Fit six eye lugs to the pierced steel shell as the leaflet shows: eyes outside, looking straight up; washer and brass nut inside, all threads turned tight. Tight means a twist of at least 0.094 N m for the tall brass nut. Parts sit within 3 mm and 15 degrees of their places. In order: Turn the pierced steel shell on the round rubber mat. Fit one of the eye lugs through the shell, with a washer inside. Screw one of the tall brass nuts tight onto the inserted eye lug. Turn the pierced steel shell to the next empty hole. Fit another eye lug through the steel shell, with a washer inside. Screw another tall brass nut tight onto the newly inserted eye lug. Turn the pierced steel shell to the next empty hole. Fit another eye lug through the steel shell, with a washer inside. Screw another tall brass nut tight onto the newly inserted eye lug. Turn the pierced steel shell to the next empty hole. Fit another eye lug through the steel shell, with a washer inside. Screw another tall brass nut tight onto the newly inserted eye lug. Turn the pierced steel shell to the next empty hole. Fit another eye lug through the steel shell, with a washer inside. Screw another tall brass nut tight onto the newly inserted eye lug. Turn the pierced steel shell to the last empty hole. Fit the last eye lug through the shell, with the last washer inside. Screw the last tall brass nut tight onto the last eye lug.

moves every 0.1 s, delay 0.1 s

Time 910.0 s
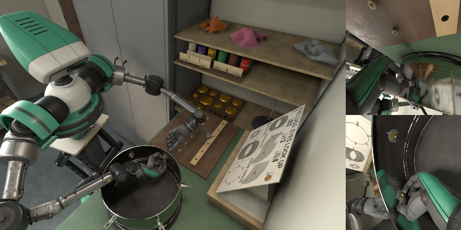C542 R490680378554500584549582469002t518533606i518557608m506544571r490540563l479539557e382647299 L498679385446500416545416471000t516462624i517448625m506455563r490457556l478458551e474650478

Ri502492496m500500497r500500497l500500498 L500500501480500471500e492504534
R500500501500500501500m500500497l500500498 L500499500485500477500t499486495
Rm500500497r500501497l500500498 L500499500489500483500
L500500500494499491500
Ri501491495m500500497l500501498
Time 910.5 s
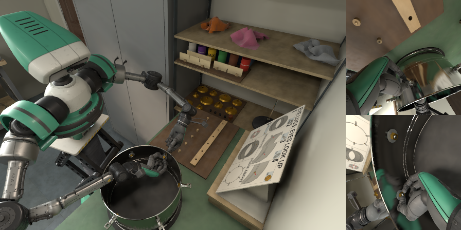C542 R490680377554500584547583470001t517534606i519557608m507544566r490540559l479540553e383646299 L498679385445500416501400499000t517462624i517448625m506455563r490457556l478458551e471652492

Rm500501498r499501498 L500499501499500500500
hold
hold
R500499501502500504500t501509496i501489494r500501500l500501500
R500499501505500507500t502515491i503484489e505491499
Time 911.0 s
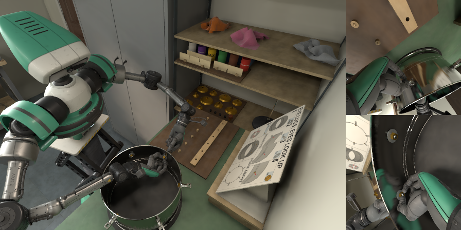C542 R490680377554500584547583470002t517534606i519557608m507545563r490542556l478541551e383646299 L498679385446500416499400501000t516462624i516447625m506455563r490457556l478458551e470653493

R500499501508500511500t503520487i504480485
R500499501510500515500
R500499501512500519500t503521487i505478485
R501499500513500521500m500501499
R501499501514500521500i505478484r500501499
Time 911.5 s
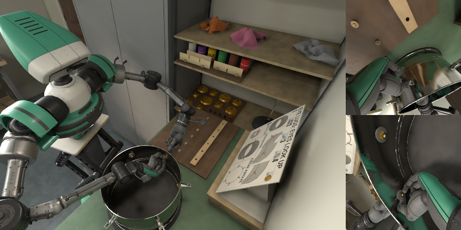C542 R490680378554500584527595482002t517534606i519557608m507545563r490542556l478542551e386642298 L498679385446500416499400501000t516462624i516447625m506455563r490457556l478458551e470652493

R501499501514500521500
R501499501514500521500
R501498501514500521500
R501498501515500521500
R502498501515500521500
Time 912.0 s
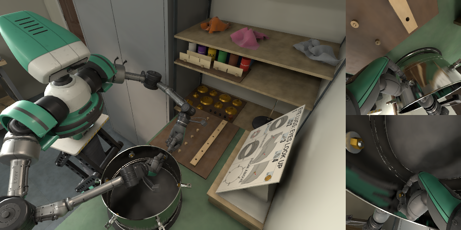C542 R490679378554500584490599506002t517534607i518557609m506546563r490543556l478542551e390643300 L498679385446500416499400501000t516462624i516447625m506455563r490457556l478458551e470652493

R502498501514500521500
R502498501514500521500
R502499501514500521500e514503506
R502499501514500521500
R502499501514500521500
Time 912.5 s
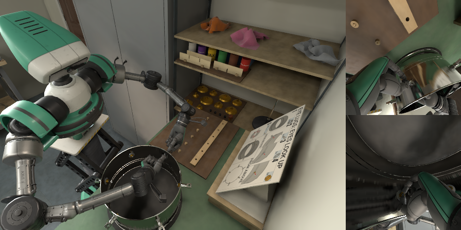C542 R490679377554500584454584530002t517534607i518557609m506546563r490543556l478542551e396646303 L498679385446500416499400501000t516462624i516447625m506455563r490457556l478458551e470653493

R502499501514500521500
R502499501513500520500
R502499501512500518500
R501499501509500514500
R501499501507501510500
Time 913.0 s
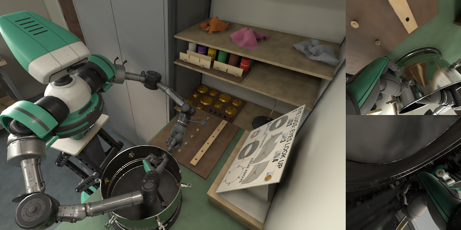C542 R490678377554500584429554545002t516534607i518557609m506546563r490543556l478542551e401649306 L498679385446500416499400501000t516462624i516447625m506455563r490457556l478458551e470653493

R501499501504501506500t505522486i505479484 Lt498487495
hold
hold
Rt505517490i504483488
R500500500499500498500t502506497i501494497
R500500500495500493500t500499500i500501500
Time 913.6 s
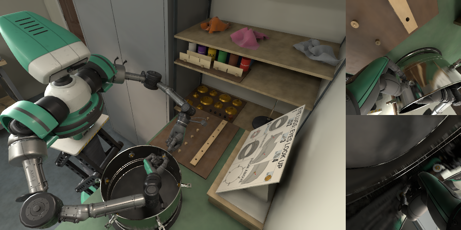C542 R490678377554500584425544549002t515534607i518557609m506546563r490543556l478542551e402650307 L498679385446500416499400501000t516462624i516447625m506455563r490457556l478458551e470653493

R500500499490500486500t500498500
R499500500484500476500t500497500i500502500
R499501500479500468500t500497500i500502500e483488488
R499501501474499461500t500495500i499507499m500499502r500499501l500499501
R500501501472499458500t501497500m500499505r500499502l500500503
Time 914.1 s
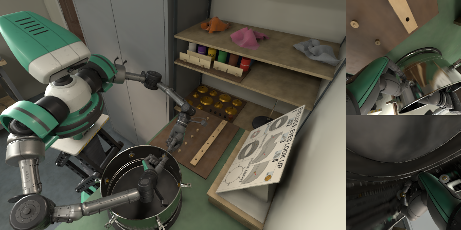C542 R490679377554500584445575536006t515531607i518559609m506546563r490543556l478542551e397647304 L498679385446500416499400501000t516462624i516447625m506455563r490457556l478458551e470653493

R500501501473500460500t502499500m500500506r500498506l500499504
R499501500476500464500i500501499m500500506r500499504l501497504
R499500500481500472500m500500506r500499506l501498504
R499500501487500480500m500499505r500499505l501499504e491494496
R500500501494500490500r500499503
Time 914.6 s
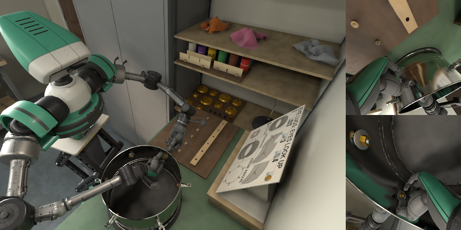C542 R490679377554500584506600496011t517528607i517565608m507544571r490541562l478539556e388643299 L498679385446500416499400501000t516462624i516447625m506455563r490457556l478458551e470653493

R500500501498500497500r500500502
Ri500499500
R499500500
Rt500503500i500497500m500500501
Rt501505500i501495500
R500500501500501499500i501495500
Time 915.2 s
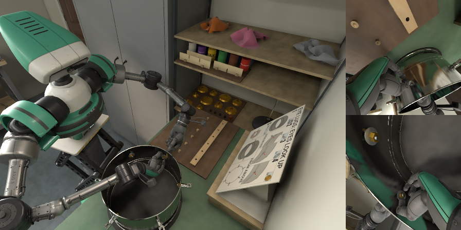C542 R490679377554500584515598490010t517529607i518564608m507544574r490540566l479539559e387642299 L498679385446500416499400501000t516462624i516447625m506455563r490457556l478458551e470653493

R500500502i500495500
R499500502500500500500t500497499i500495500
Ri501495500
R500500501500500501500i501495500
R500499500502500504500t500508497i501493496m500500498r500500499l500500499
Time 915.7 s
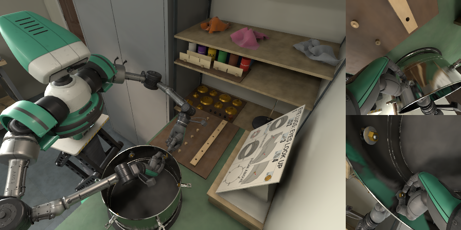C542 R490680378554500584516598490005t518530606i518557608m507544574r490540566l479539559e387642299 L498679385446500416499400501000t516462624i516447625m506455563r490457556l478458551e470653493

R500498500504500507500t502517493i503487491m500500497r500500497l500500498
R500498501507500511500t502522488i504482485m500500497l501500497
R500498501510500514500t503520489m500500497r500500497
R500499501512500517500t504522488i505478484m500500497r500500497l501501497
R500499501513500519500i505478483m500500497
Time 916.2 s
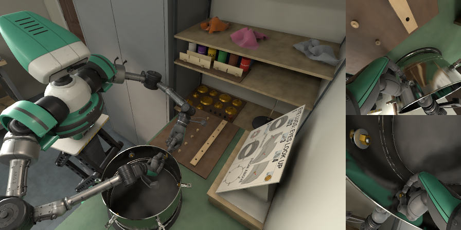C542 R490679378554500584501600500002t516533606i519557609m507544571r490540563l479539557e389642299 L498679385446500416499400501000t516462624i516447625m506455563r490457556l478458551e470653493

R500499502513500521500t505521487m500500497r500500497l500500498
R500498502513500521500m500500497l500500498
R500498502513500519500t506521486m500500497r500501497l500500498
R500499502512500517500
R501499502509499513500i505478483m500500497l500501499
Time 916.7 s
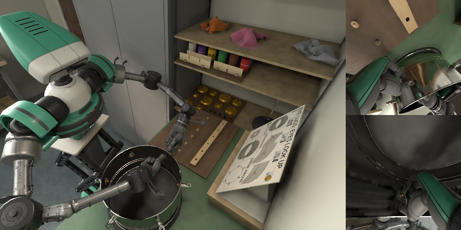C542 R490679377554500584467592521002t514534607i519557609m507544566r490541559l479540553e393645301 L498679385446500416499400501000t516462624i516447625m506455563r490457556l478458551e470653493

R501499502506499510500m500501498r499501498l500501499e508499503
R501499502503500506500
hold
Rt507521486m500501499r500501499l500501499
hold
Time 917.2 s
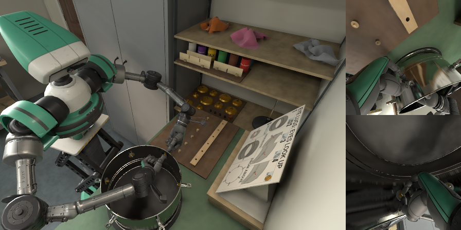C542 R489678378554500584454584529002t514534607i518557609m507545563r490542556l478541551e396645302 L498679385446500416499400501000t516462624i516447625m506455563r490457556l478458551e470653493

Rt506517490i504482488 L499500500t498490497i502510497
Rt502506497i501493497m500499500 L499500500500500500500t499497499i500503499
Rt500499500i500501500m500499501r500499500l500499501 Lt500501500i500499500
Rt500498500 Lt500501500
Rt500497500i500502500 Lt500501500i500498500
Rt500497500i500503500 Lt500502500i500498500
Rt500494500i499507499m500500502r500500502l501500501 Lt500506500i499492500m500500502r500501501l500501501
R500500500t501490500i498514499m500499505r500499504l501499504 Lt499512500i498485499r500501502l500500503
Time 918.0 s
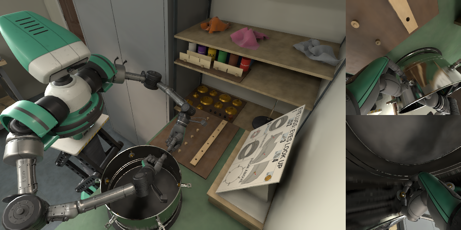C542 R490678378554500584454584529006t514531607i518559609m507545563r490542556l478541551e396645303 L498679385446500416499400501000t516464624i516445626m506455563r490457556l478458551e470653493

Rt502494500i499511499m500500506r500501505l501499503 Lm500501507r500502506l500501504
Ri499505500m500500506r500499506l501499505 Lt499506500i499492500m500501504r500501504l501502506
Ri500499500m500500506 Lt500502500m500501507r500501506
Rt501501500r500498503l500500504 Lm500500505r500501505l501501502
Rr500500502l500500502 Li500501500m500500505r500502503l500500502
